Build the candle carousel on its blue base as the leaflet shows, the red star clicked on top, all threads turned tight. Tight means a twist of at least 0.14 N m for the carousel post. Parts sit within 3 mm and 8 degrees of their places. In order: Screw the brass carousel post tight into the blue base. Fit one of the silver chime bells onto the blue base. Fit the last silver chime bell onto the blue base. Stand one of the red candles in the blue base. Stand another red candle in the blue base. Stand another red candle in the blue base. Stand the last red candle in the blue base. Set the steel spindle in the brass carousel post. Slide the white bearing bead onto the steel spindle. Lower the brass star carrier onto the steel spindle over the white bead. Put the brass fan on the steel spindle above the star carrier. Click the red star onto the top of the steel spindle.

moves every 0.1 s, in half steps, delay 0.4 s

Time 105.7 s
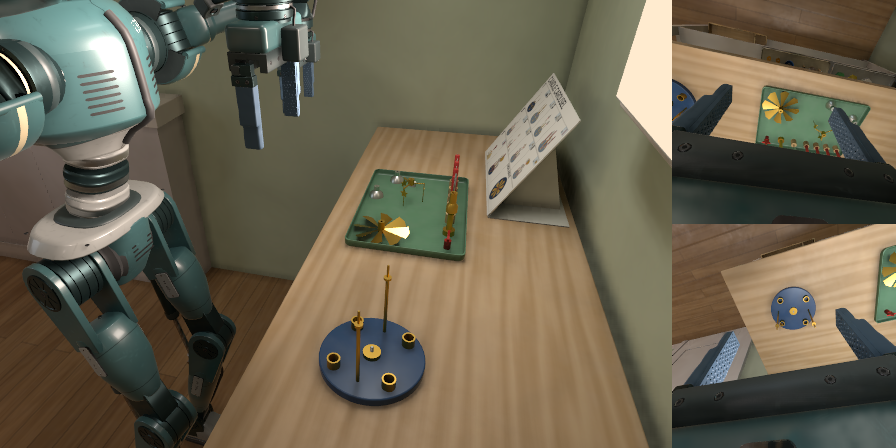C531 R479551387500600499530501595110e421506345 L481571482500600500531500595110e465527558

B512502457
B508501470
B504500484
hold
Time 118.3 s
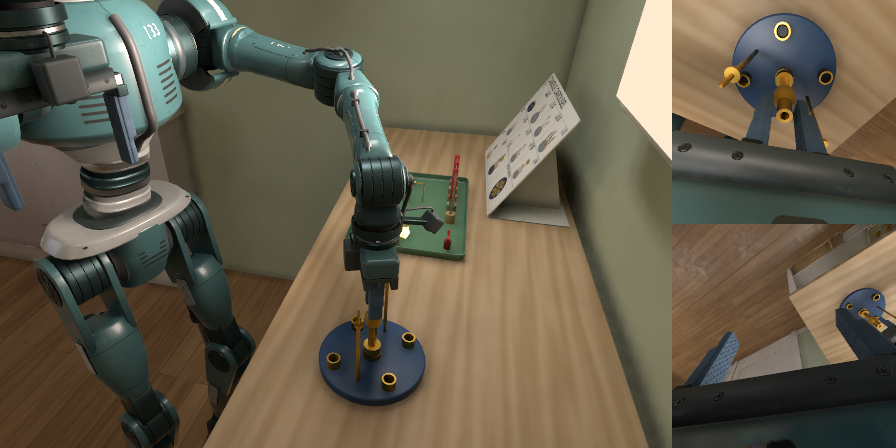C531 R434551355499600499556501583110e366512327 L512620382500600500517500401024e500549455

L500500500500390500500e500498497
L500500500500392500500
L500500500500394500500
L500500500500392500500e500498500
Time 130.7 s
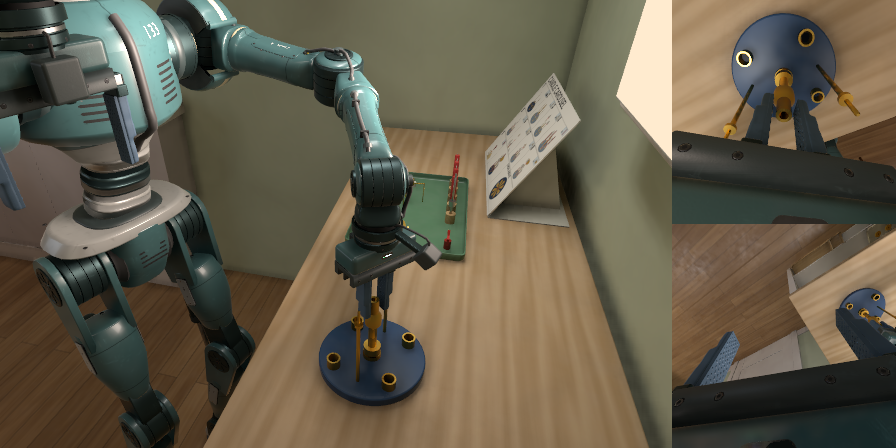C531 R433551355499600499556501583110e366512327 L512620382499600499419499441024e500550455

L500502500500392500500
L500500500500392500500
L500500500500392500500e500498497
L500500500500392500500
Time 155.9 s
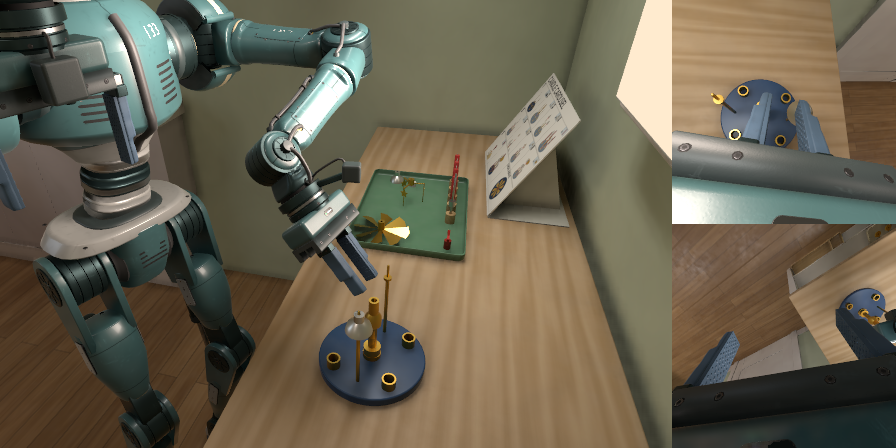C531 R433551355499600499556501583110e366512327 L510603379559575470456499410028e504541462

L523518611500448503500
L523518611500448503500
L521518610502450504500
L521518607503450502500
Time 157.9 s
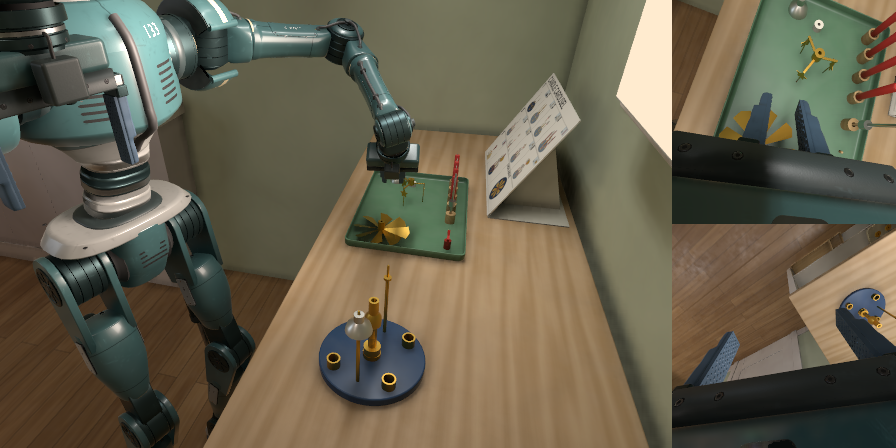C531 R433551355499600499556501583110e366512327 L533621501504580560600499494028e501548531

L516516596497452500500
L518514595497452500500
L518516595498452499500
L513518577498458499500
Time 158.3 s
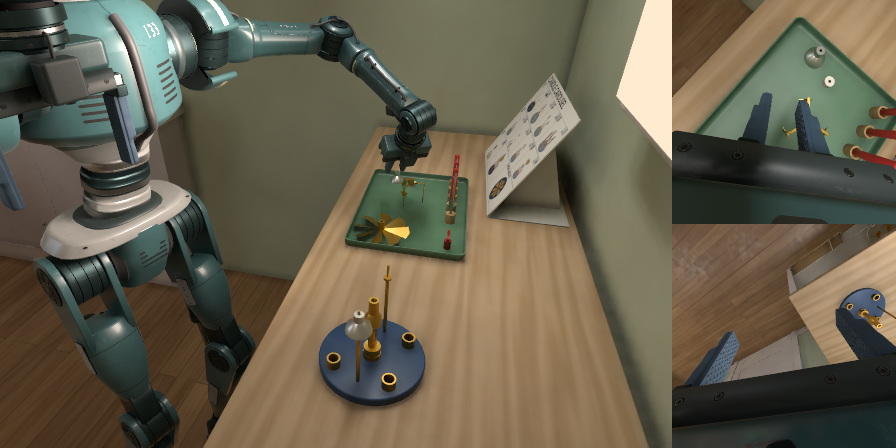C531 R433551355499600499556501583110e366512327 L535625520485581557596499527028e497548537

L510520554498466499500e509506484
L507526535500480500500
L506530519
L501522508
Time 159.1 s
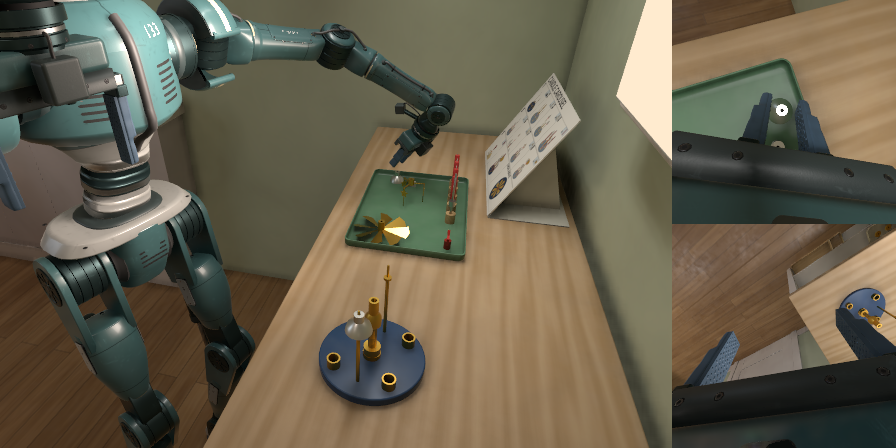C531 R434551355499600499556501583110e366512327 L540634548459582540571501570028e497552536

L503534500
L503536500
L503528500
L500516500
hold
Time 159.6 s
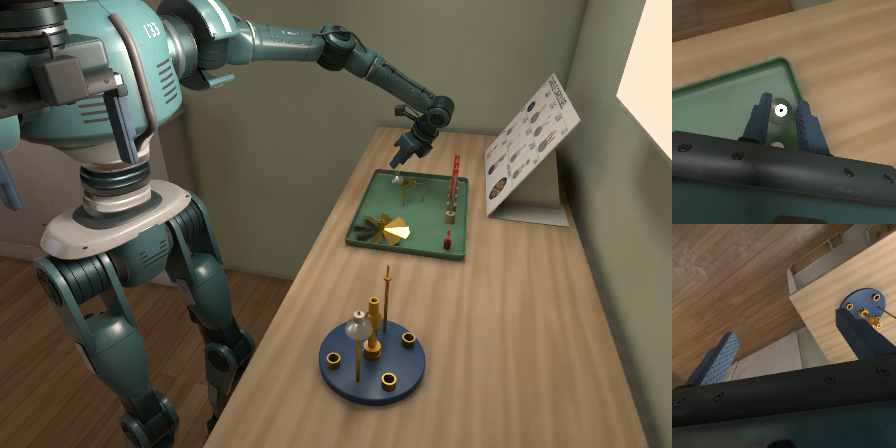C531 R433551355499600499556501583110e366512327 L540636548460582541572500570028e498553535

hold
L501500498500500500472
hold
hold
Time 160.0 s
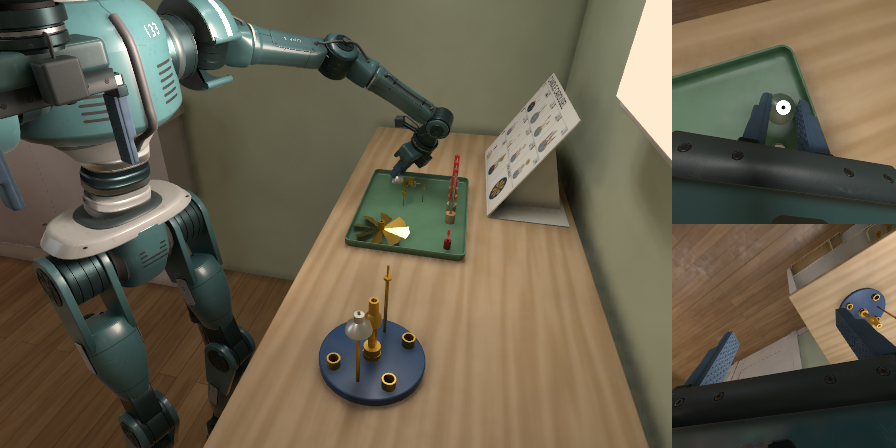C531 R433551355499600499556501583110e366512327 L541642548460582541572500569028e499557532

hold
hold
hold
hold
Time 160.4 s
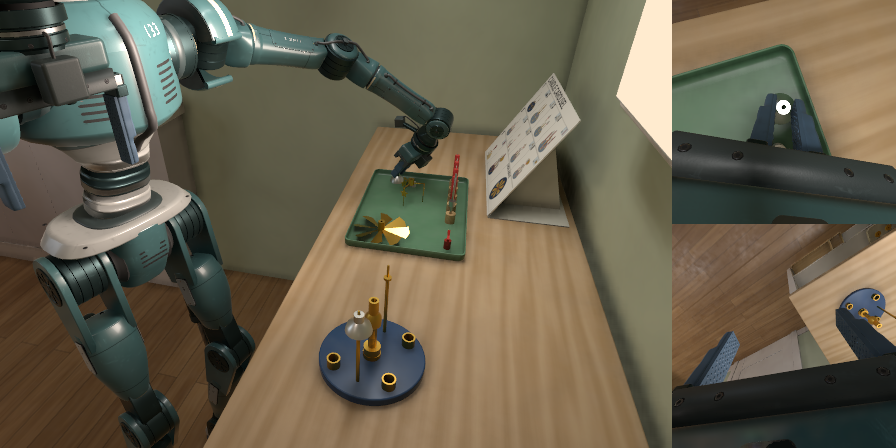C531 R433551355499600499556501583110e366512327 L541642548461582541572500569015e499557532

hold
L498472499
L498444493
L494434468500490500500
L488436435500482500500
L486452411500476500500
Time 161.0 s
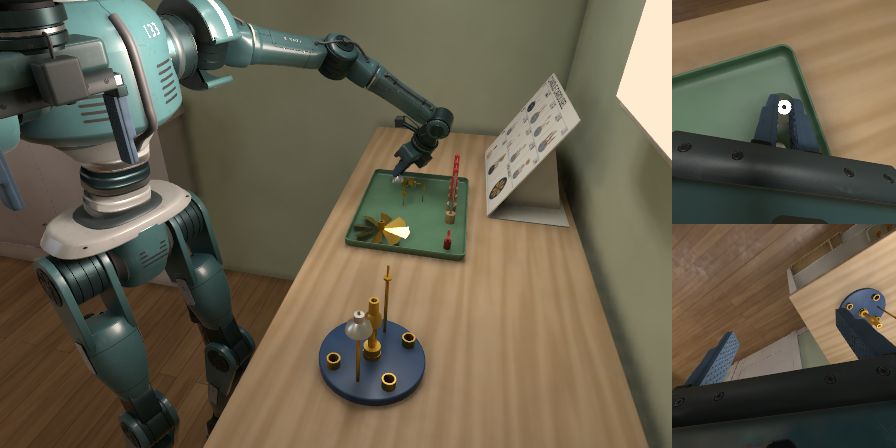C531 R433551355499600499556501583110e366512327 L541641547460582541572500569014e499557532

L484468397500472503500
L482476393500472503500e517496473
L482478393500472500500e516494475
L481476394498472499500e514498478
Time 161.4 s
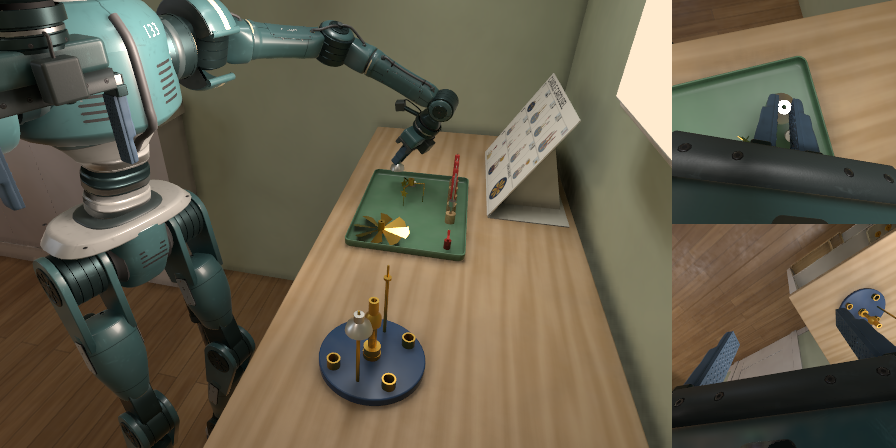C531 R433551355499600499556501583110e366512327 L539627537458583537566499575014e497551537

L482476393497470500500e514500473
L483476391499470502500e516500467
L485478392500472500500e519500464
L484476394500472500500
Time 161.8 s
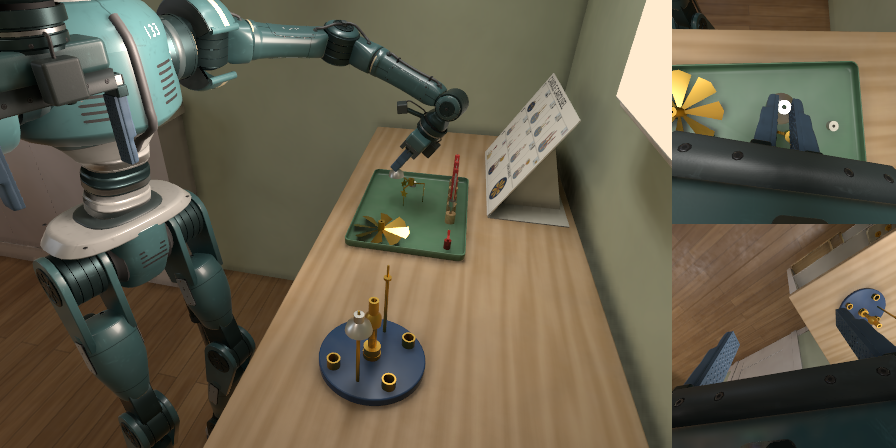C531 R433551355499600499556501583110e366512327 L535622514450582528548499588014e500550532

L484476394500472500500
L483476391500470500500
L485476392500470500500
L485476392498472499500
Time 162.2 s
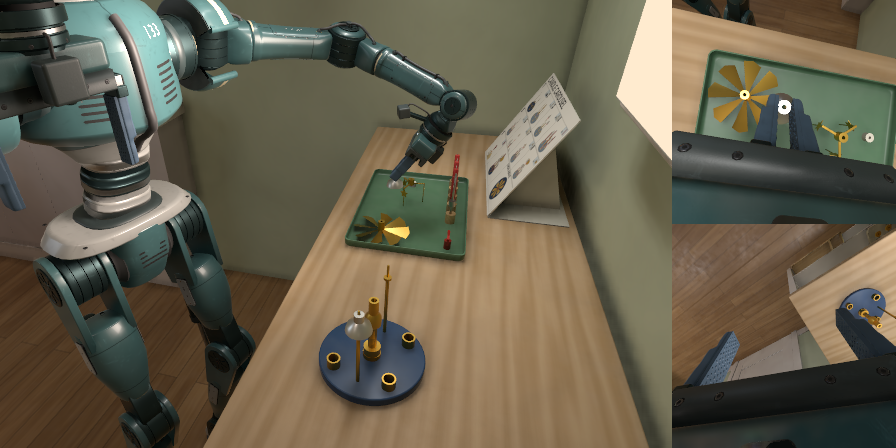C531 R433551355499600499556501583110e366512327 L531617490445582516528500596014e504549525

L484476394498472499500e513492458
L485476392499470502500
L485476392499470502500
L486476391500472500500
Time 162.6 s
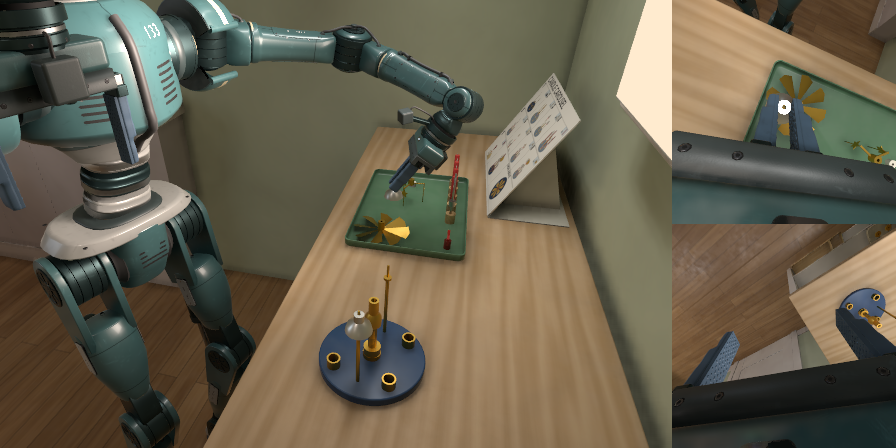C531 R433551355499600499556501583110e366512327 L528611466443582504506500600014e507550517

L487476392498472499500
L485476392498470499500
L485476392500470500500e503490445
L486474391500472500500
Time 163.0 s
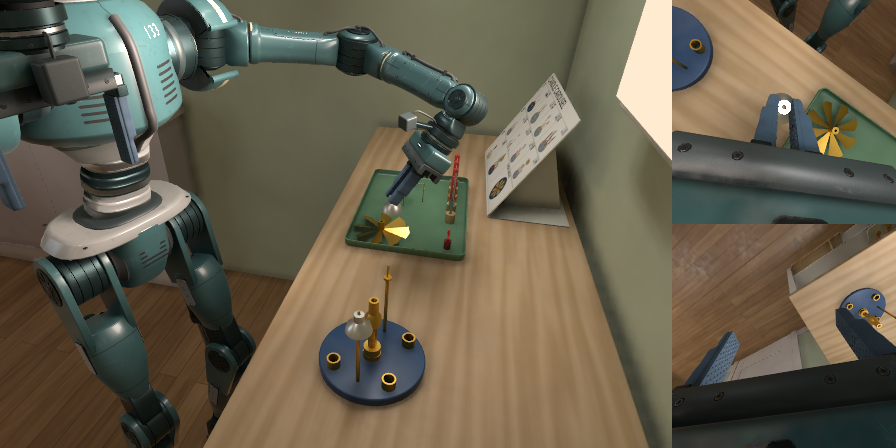C531 R433551355499600499556501583110e366512327 L524606442443582491484500599014e509549507

L488476395498472499500
L488484402498472499500
L491492414500474500500
L494510441500484500500
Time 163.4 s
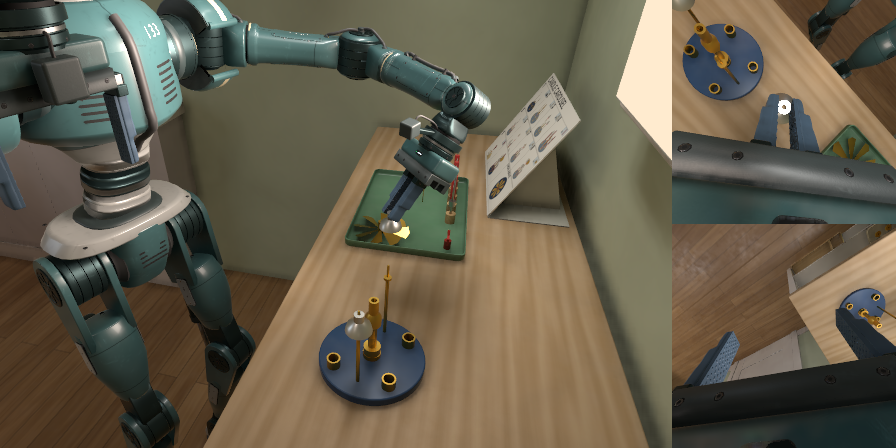C531 R433551355499600499556501583110e366512327 L521600417447582479463499593014e511548494

L497526473498494499500
L499522492
hold
hold
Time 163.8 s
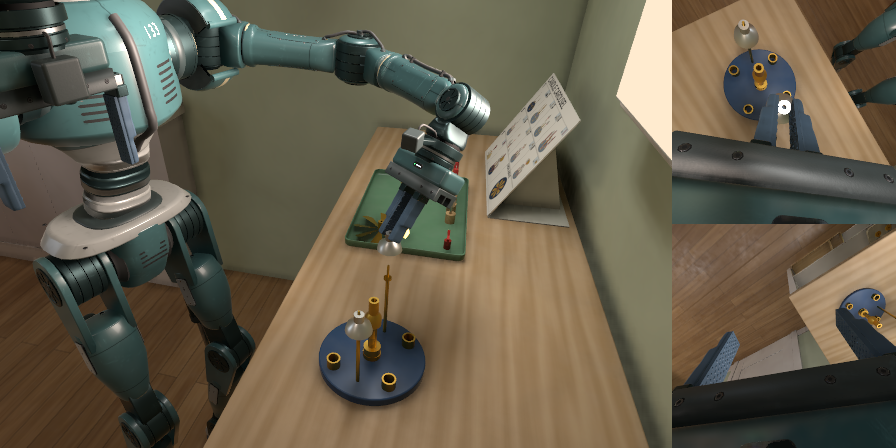C531 R433551355499600499556501583110e366512327 L518597397452582469445499584014e510548481

hold
L500500500
L500502497
L500510497
L498520499
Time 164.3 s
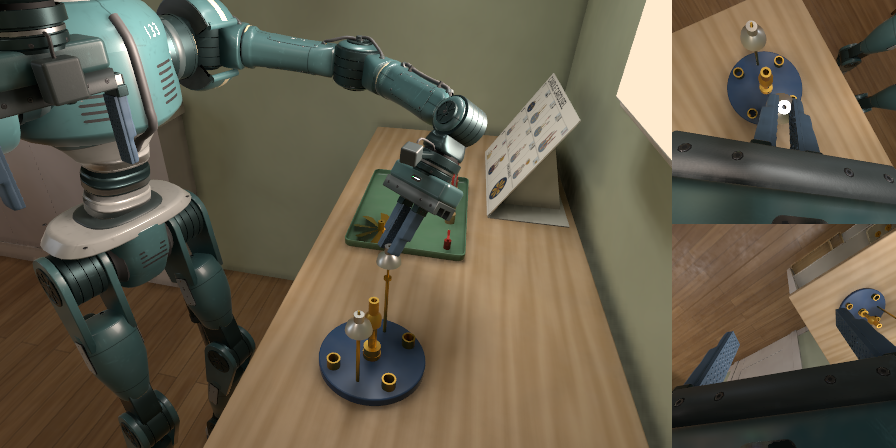C531 R433551355499600499556501583110e366512327 L518601395453582468444500583014e509550479

L499522502
L499520502e501504496
L502526501e499506494
L501530498e498510493
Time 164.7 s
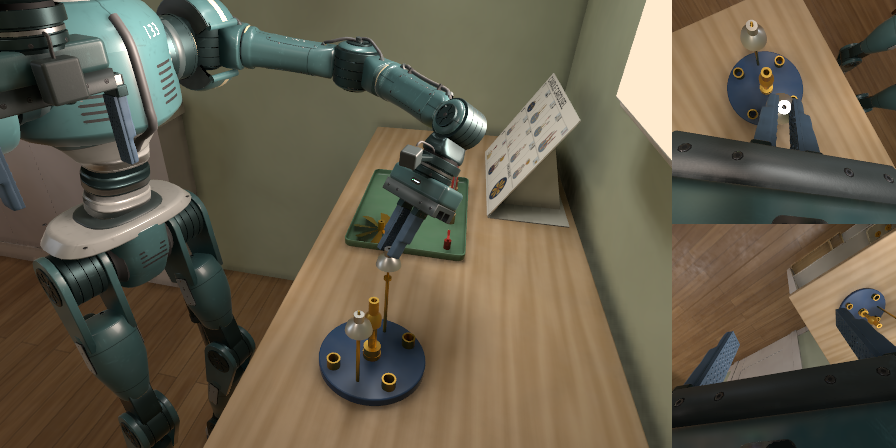C531 R433551355499600499556501583110e366512327 L518602394453582468444500583014e509550478

L500528500
L500520500
hold
hold
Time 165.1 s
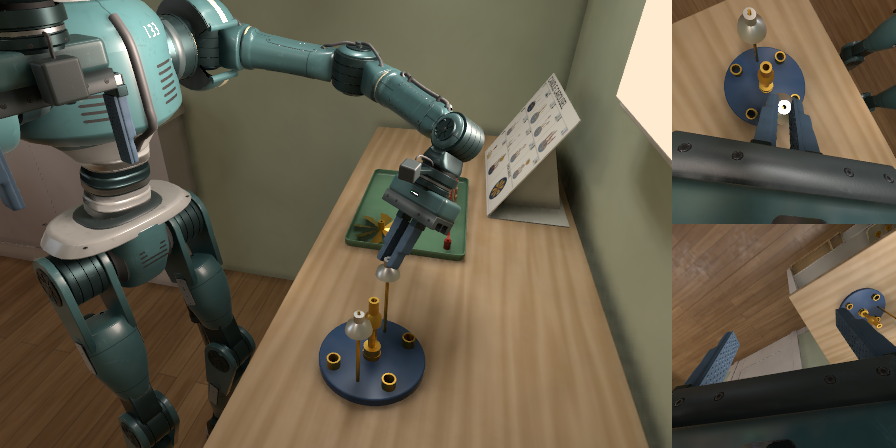C531 R433551355499600499556501583110e366512327 L518608395453582468444500583014e509552478

L500502500502500501510
hold
hold
hold
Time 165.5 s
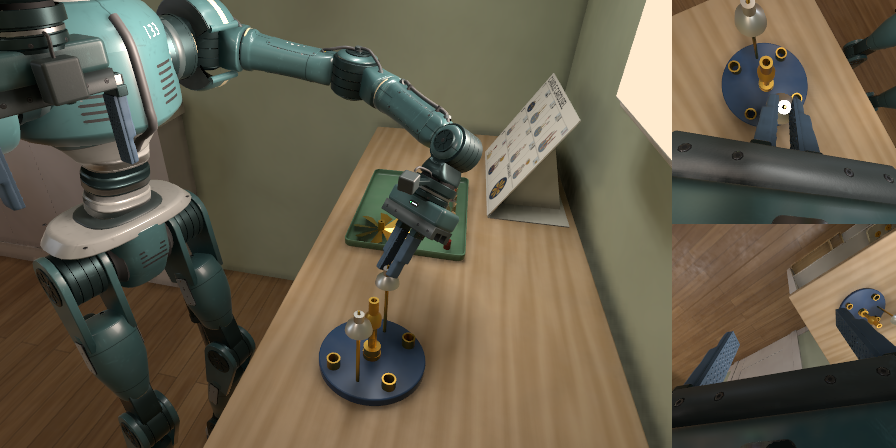C531 R433551355499600499556501583110e366512327 L518611394453582468444500583014e508554477

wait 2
L500474503
L504450508498504499503
L512450528500518497500
L520464554501534496500
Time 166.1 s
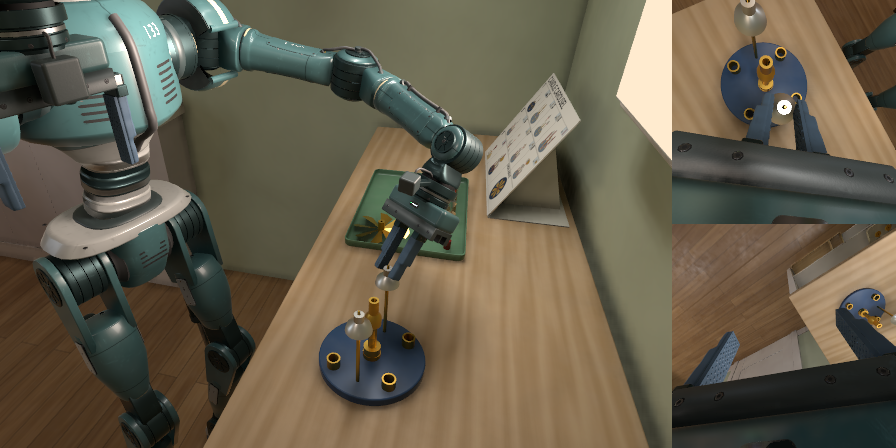C531 R433551355499600499556501583110e366512327 L518612394452582468444500583024e508554477

L534486579500548493500
L542500595499558492500
L541508600499562492500e503488510
L544510602500562490500e505488511
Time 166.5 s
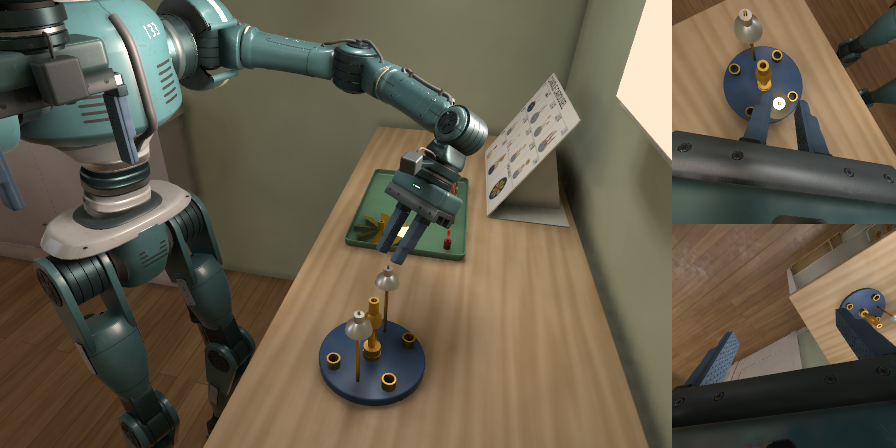C531 R433551355499600499556501583110e366512327 L519604397451582471449501586027e509550478

L546508600500562490500e505488514
L546508600501562491500
L547510599500562490500
L547510599500562490500
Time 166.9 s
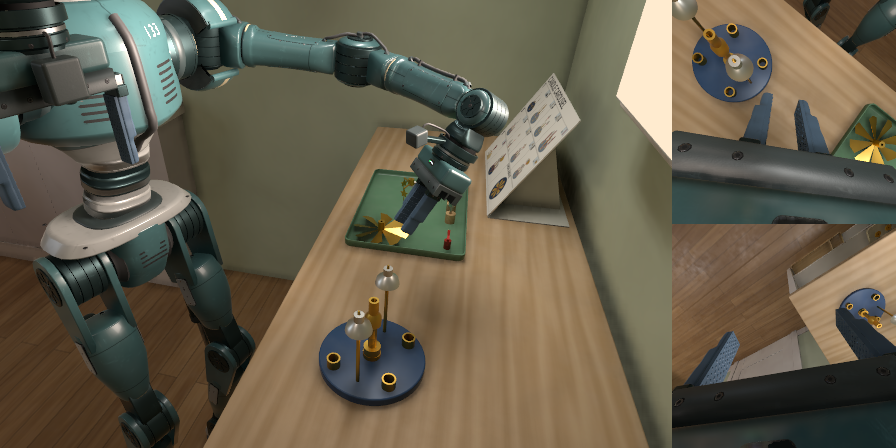C531 R434551355499600499556501583110e366511327 L527603417449585491488503599027e510548481

L548508597499562492500
L550508598496562492500e503486554
L551508597494562495500e498482558
L549508593492562497500
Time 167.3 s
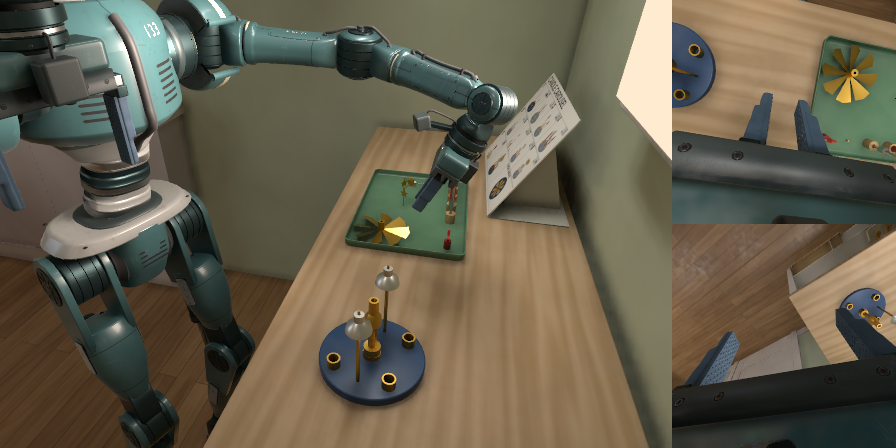C531 R433551355499600499556501583110e366511327 L538605439457589513535503594027e510546486

L547508591491562496500
L548510594491562496500
L549508593491562499500
L550508591491562499500
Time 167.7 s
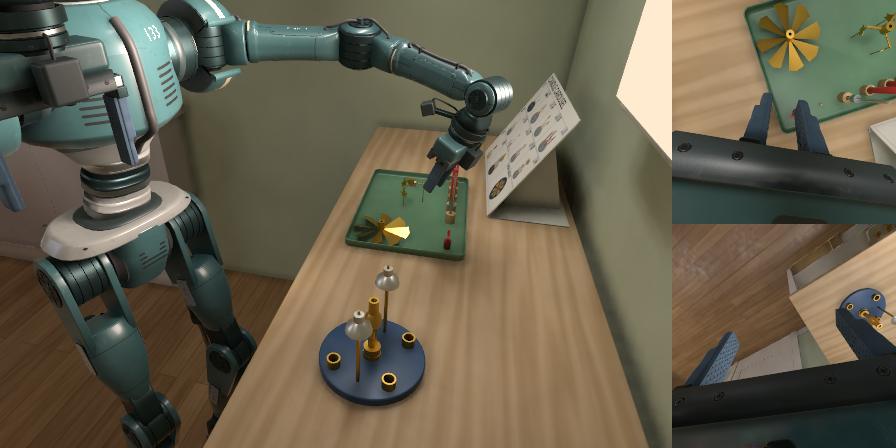C531 R433551355499600499556501583110e366512327 L549606461472592528574502567027e511543498

L550508591491562496500
L547510589491560496500
L536512569492552497500
L528516550494542498500
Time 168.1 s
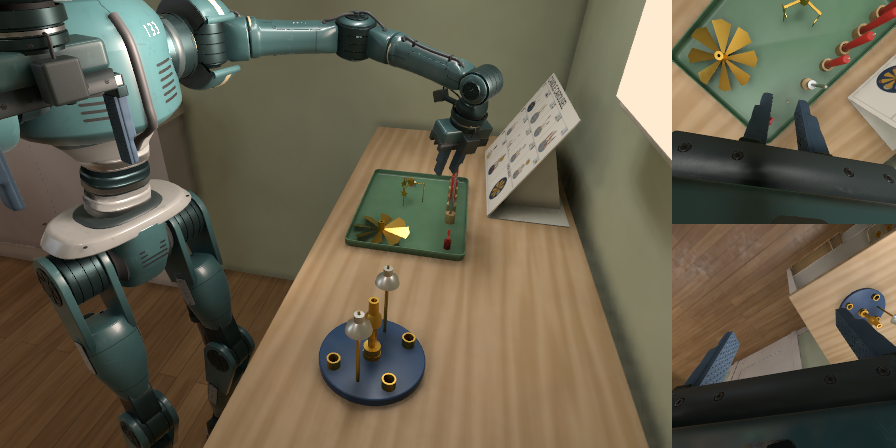C531 R433551355499600499556501583110e366511327 L559608482488595530597504526027e509542512

L516524529498524499500e496502512
L508530516e502502497
L505518506
L502506501
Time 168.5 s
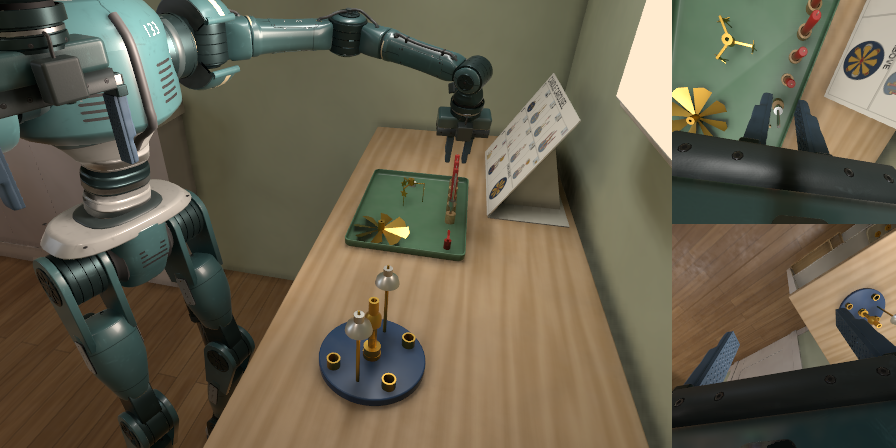C531 R433551355499600499556501583110e366511327 L569611500503597526598501482027e504543525

hold
hold
L498516496497500500500
L496534495497498500500
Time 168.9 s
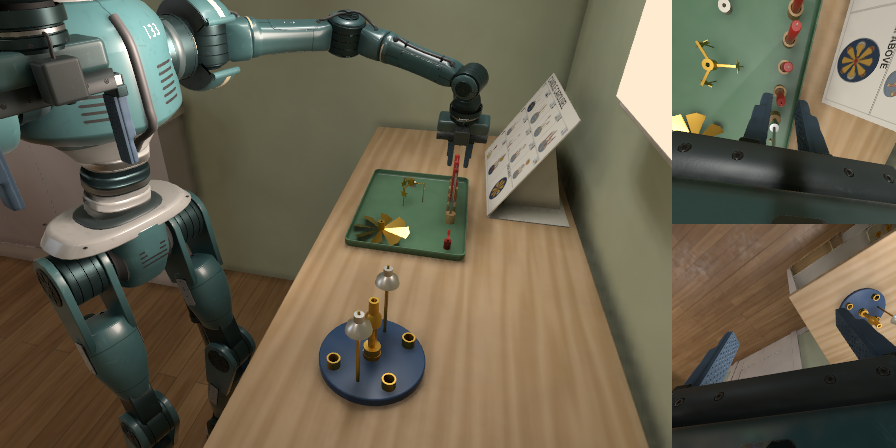C531 R433551355499600499556501583110e366512327 L572616505506597524596501472027e504544526

L498542496
L498540496
L500534497
L500524500
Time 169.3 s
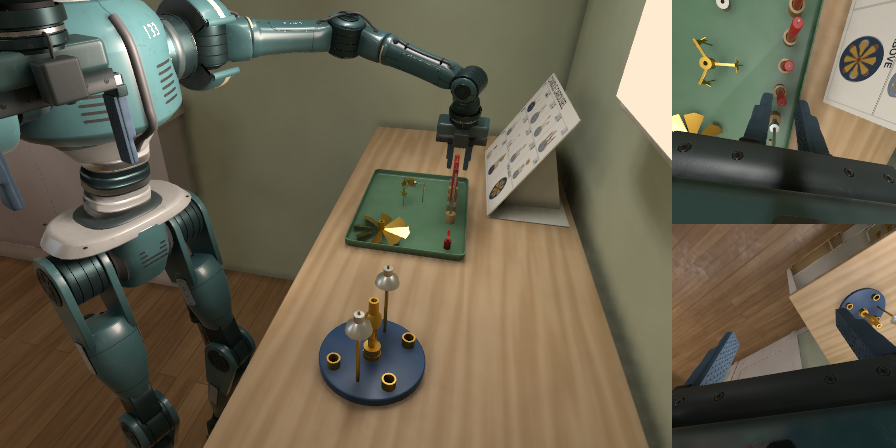C531 R433551355499600499556501583110e366512327 L571619504506597523596501472027e504545525

L500512500
hold
hold
L500500500498500499473
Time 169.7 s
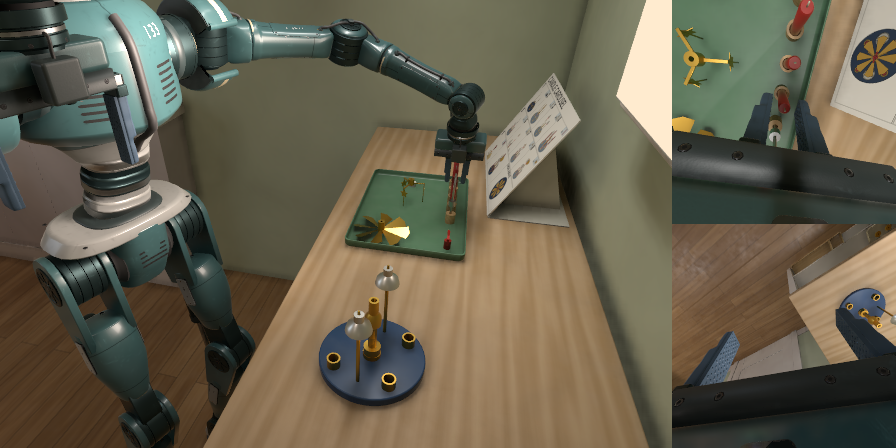C531 R433551355499600499556501583110e366512327 L571626503506597523596501473027e505548523

hold
L500500500500500500500
L500500500
hold
hold
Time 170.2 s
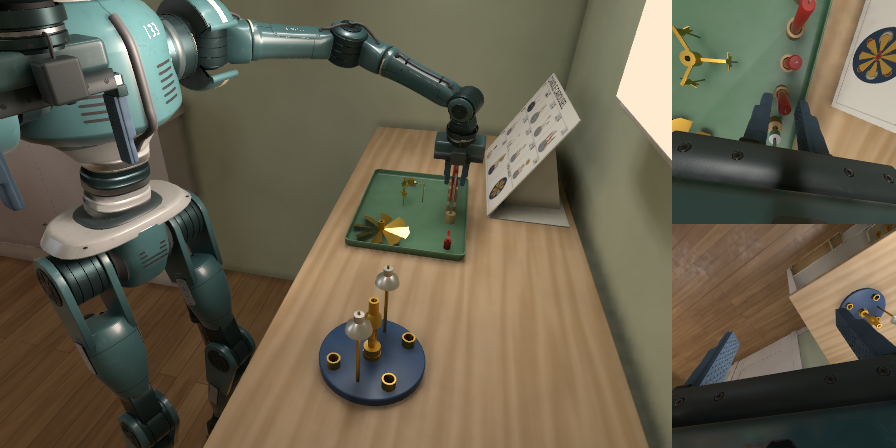C531 R433551355499600499556501583110e366512327 L571627503506597523596500473025e505549523

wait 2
L500472500
L500440500
L500414500
L498400499
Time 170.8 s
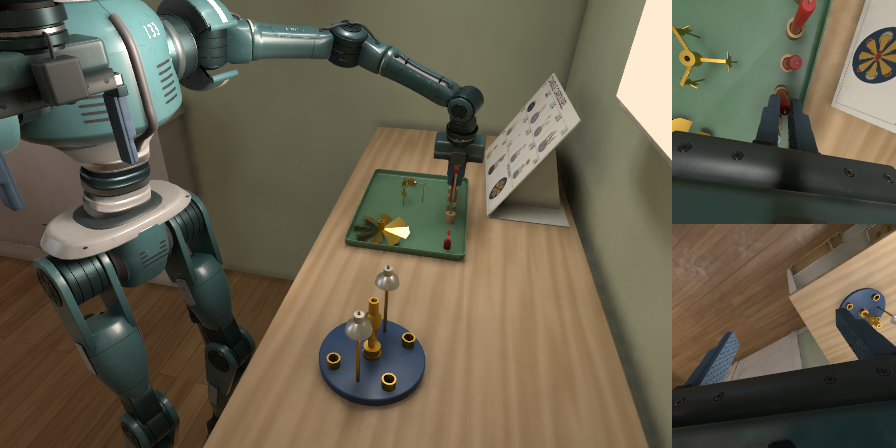C531 R433551355499600499556501583110e366512327 L571627503506597523596500473011e505549523

Re500500500 L500392500e495460514
L498396496e498464506
L491404481502506501500e495468504
L484426461502514501500
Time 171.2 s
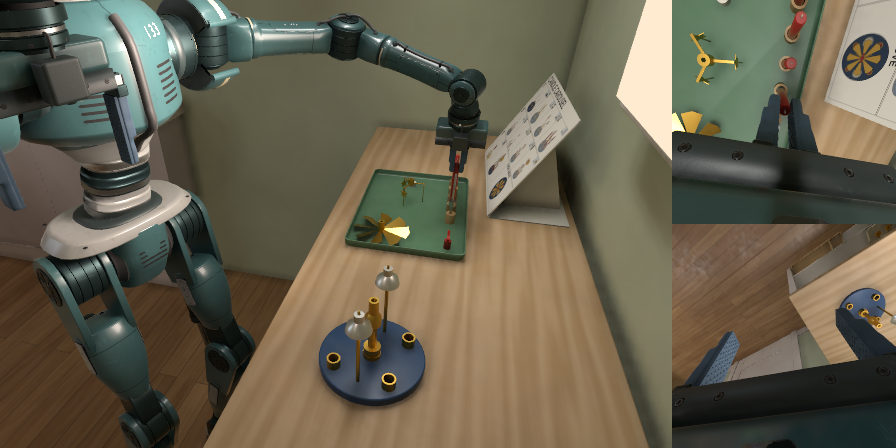C531 R433551355499600499556501583110e366512327 L571616503507597523596500473011e504544526

L475462430500522500500
L466500408500530500500
L463518401500534500500
L463520401499534502500
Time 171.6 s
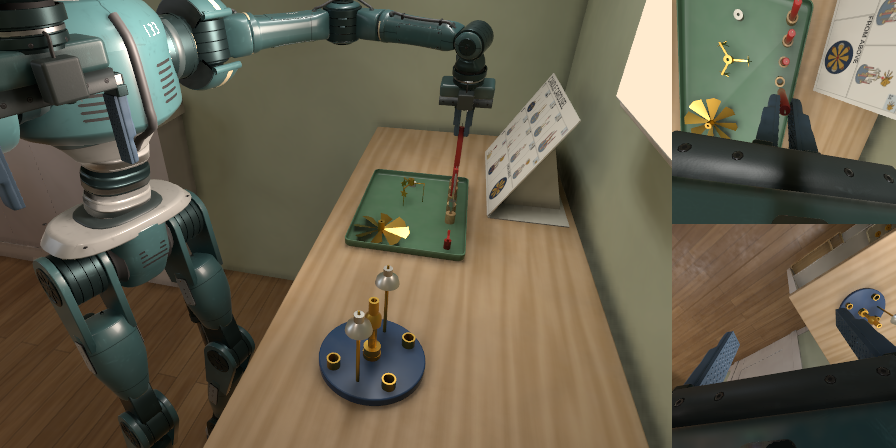C531 R433551355499600499556501583110e366512327 L570593502507597523596500471011e502537529

L463518401499532502500e514494463
L463518398500532500500
L463518398500534500500
L463518401499532502500
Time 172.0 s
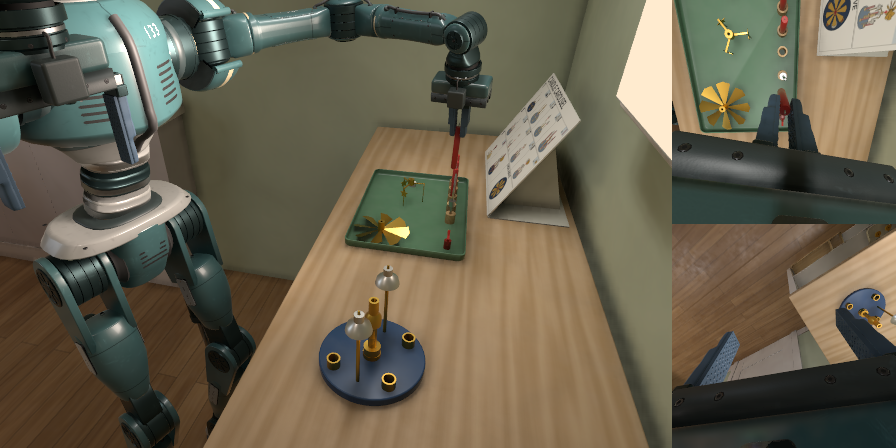C531 R433551355499600499556501583110e366512327 L564590483512597521587500451011e504536525

L462518403499532502500
L463518401498532499500
L462518400498534499500e511500434
L462518400500532500500
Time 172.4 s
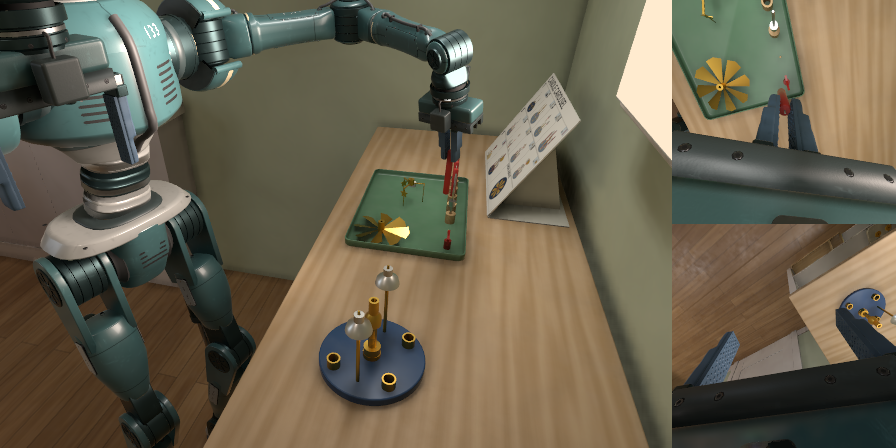C531 R433551355499600499556501583110e366512327 L555594461517597518572500431011e507535516

L462516400500532500500
L462518400500532500500
L462518400500534500500
L463516401500534500500
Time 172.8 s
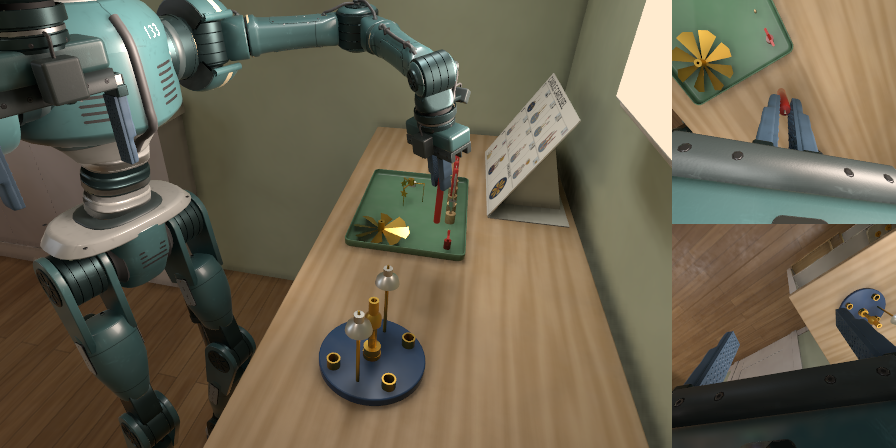C531 R433551355499600499556501583110e366512327 L547598439520597513552500415011e510537503

L462516400498532499500e487506423
L460518399498532499500e482506420
L460518402500532500500e475514422
L460518402499534502500e471516422
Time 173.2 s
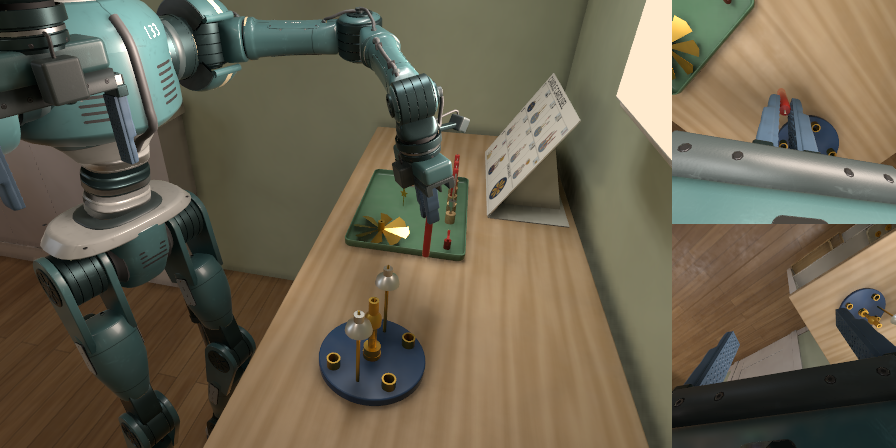C531 R433551355499600499556501583110e366512327 L537602414523597507526501403011e510540481

L462518400500534500500e462514420
L462518400498532499500e455516415
L463522411498530499500e454522424
L470526426500528500500e452522433
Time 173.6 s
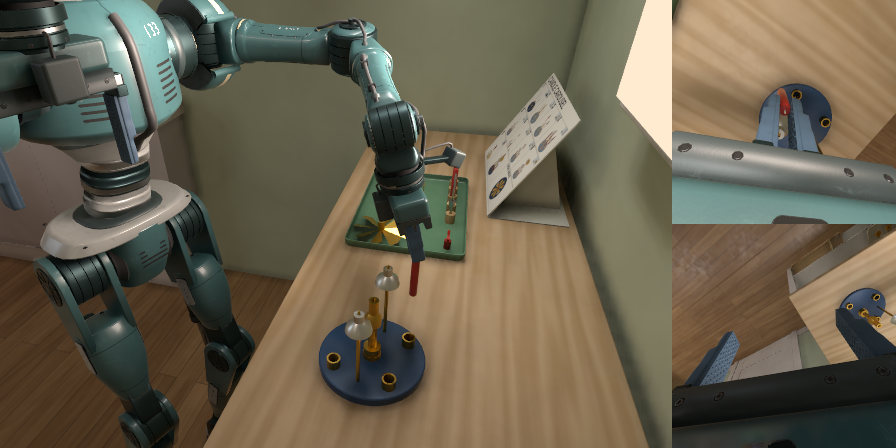C531 R433551355499600499556501583110e366511327 L529606394524597502504501400011e506541467

L481532451500516500500
L492534477
L499522494
hold
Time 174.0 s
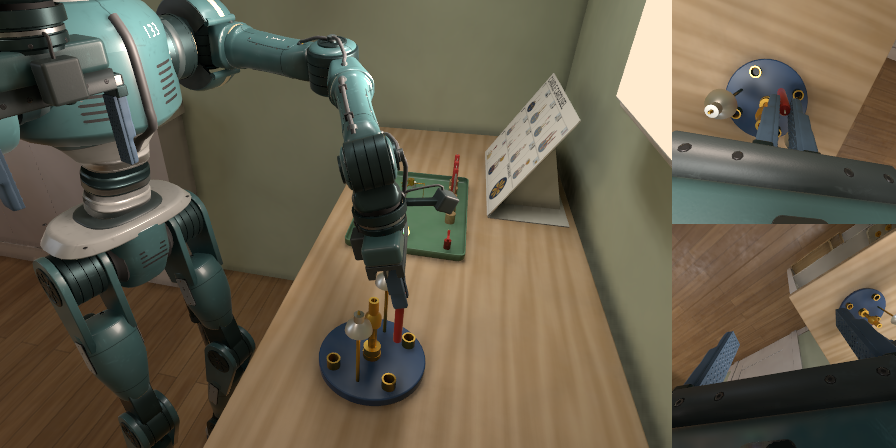C531 R433551355499600499556501583110e366512327 L520611371523597495477500403011e494546445

hold
hold
L501508498
L503518500499500502500
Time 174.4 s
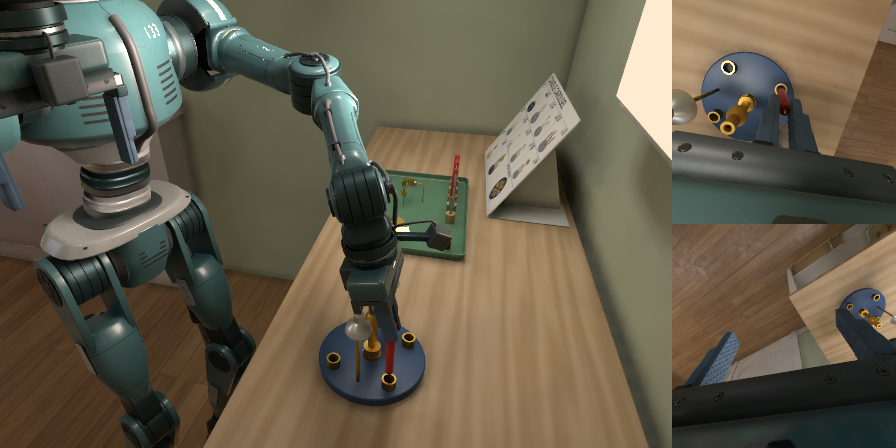C531 R433551355499600499556501583110e366512327 L518617366523597494473500404011e491549442

L502520501
L502518501
L500520500
L500520500
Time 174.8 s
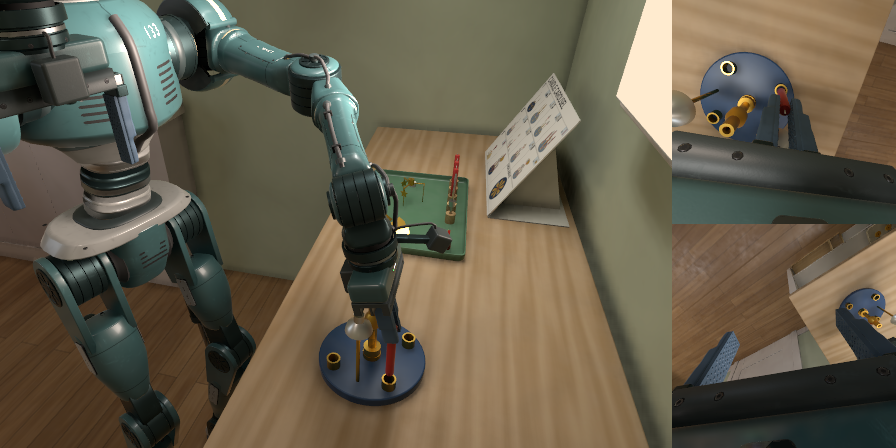C531 R433551355499600499556501583110e366512327 L518618366522597494473500404011e491550442

L500516500
L500512500
L500506500
hold
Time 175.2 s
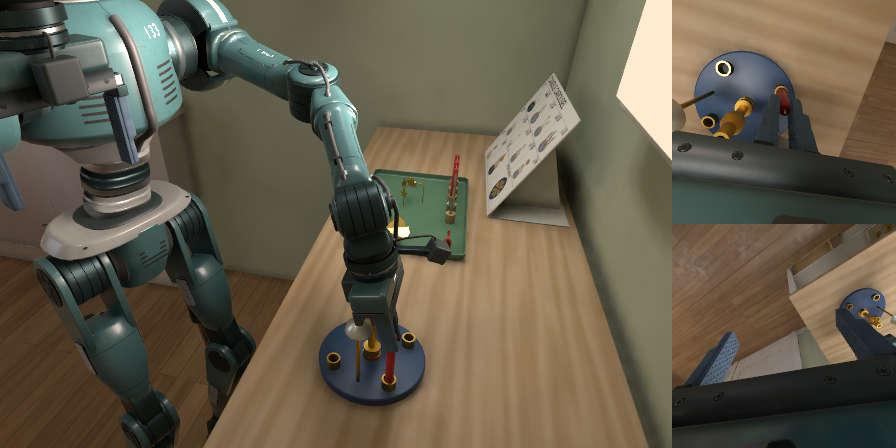C531 R433551355499600499556501583110e366512327 L518622366522597493473500404011e490553442

hold
L500500500500500500511
hold
hold
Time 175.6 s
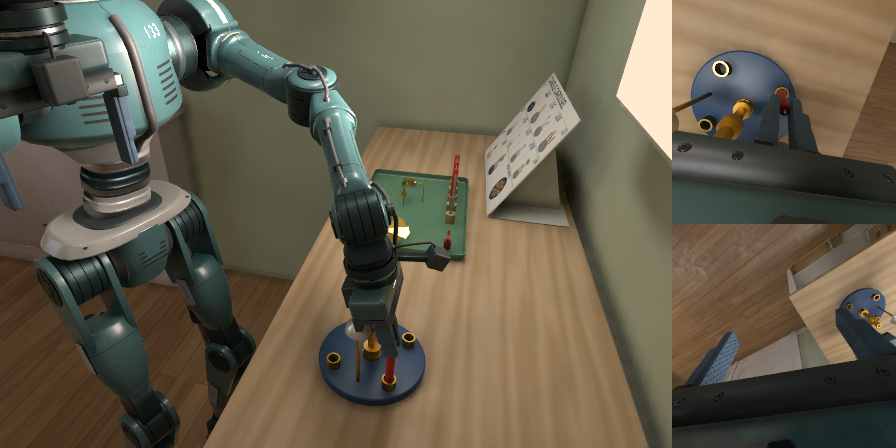C531 R433551355499600499556501583110e366512327 L518624366522597493473500404011e489554441

hold
hold
hold
hold
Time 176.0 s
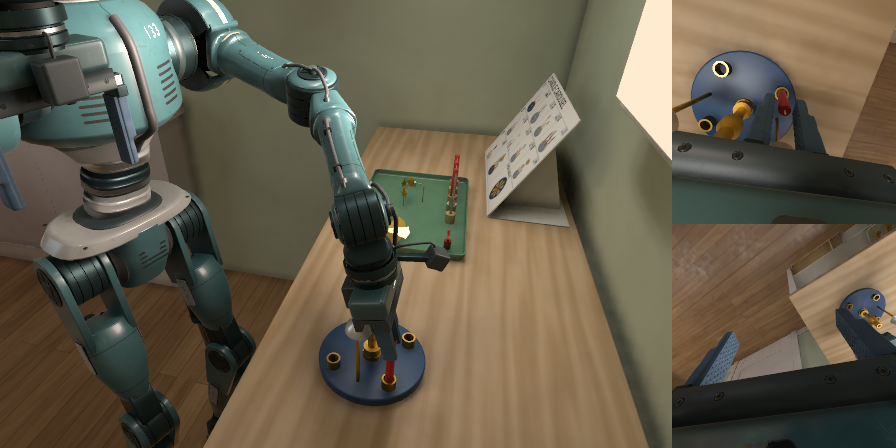C531 R433551355499600499556501583110e366512327 L518624366522597493473500404022e489554441

hold
hold
hold
hold
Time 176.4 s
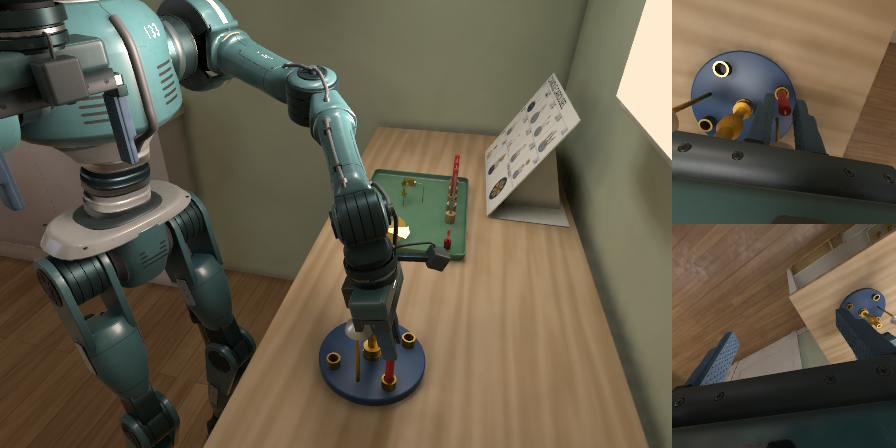C531 R433551355499600499556501583110e366512327 L518624366522597493473500404022e489554441

L498472499
L500442500
L505418511
L510414527500498500504e536448536
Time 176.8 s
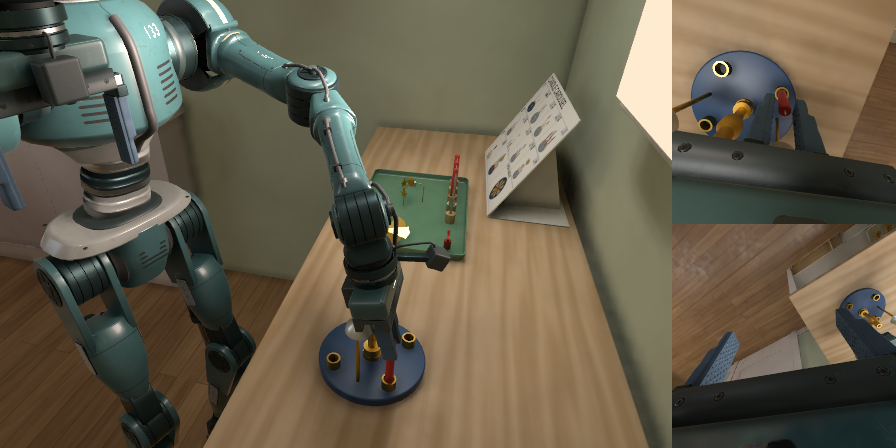C531 R433551355499600499556501583110e366512327 L518624366522597493473500404022e489554441

L522444558499490502500e548458563
L533480586500480503500e553478581
L540498601500478503500e550490594
L539504603500478503500e543494593
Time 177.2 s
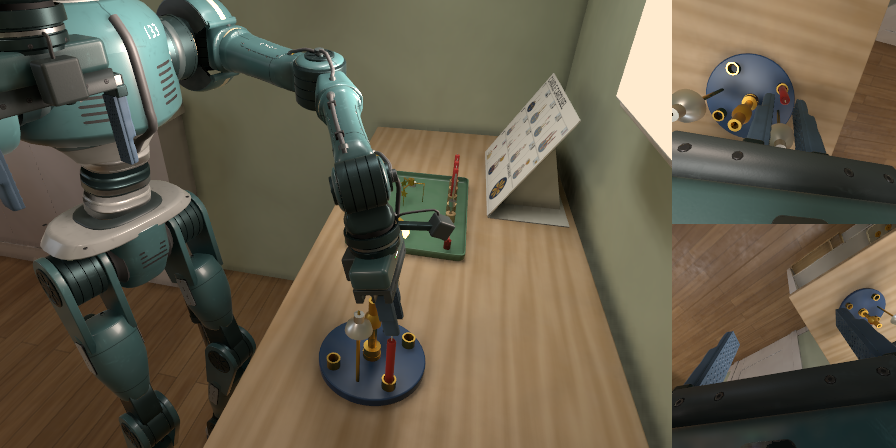C531 R433551355499600499556501583110e366512327 L519611368522597493473499404022e493548444

L539504603500478503500e535496595
L538506600500480503500e527496589
L538506600500480503500
L537504602500480503500
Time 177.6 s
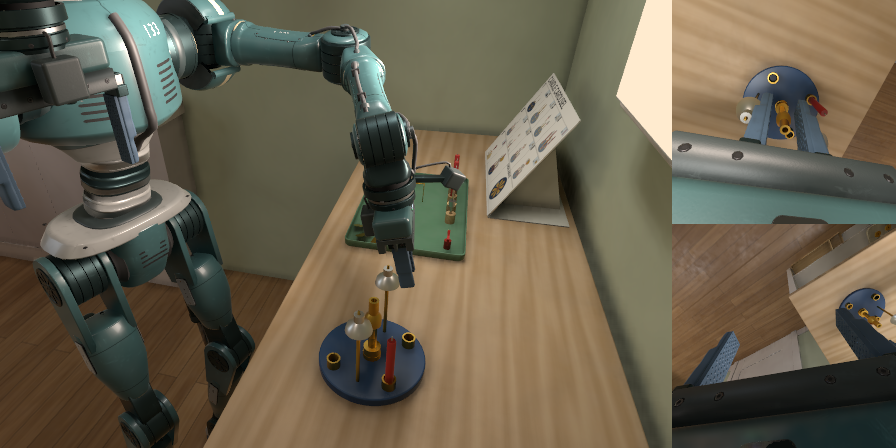C531 R434551355499600499556501583110e366511327 L526606387522597496486499401026e504542460

L537504599500480503500
L538506600500480503500
L539506603500480503500
L537504602500478503500e495498575
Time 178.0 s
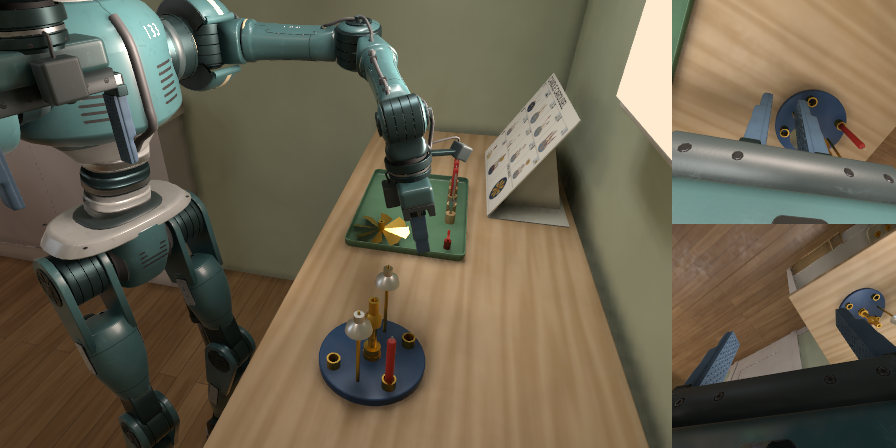C531 R433551355499600499556501583110e366512327 L534607409521598499502498400026e510541481

L538504600500478503500e489492576
L537504599499480502500
L537504602500480503500
L538504600500480503500
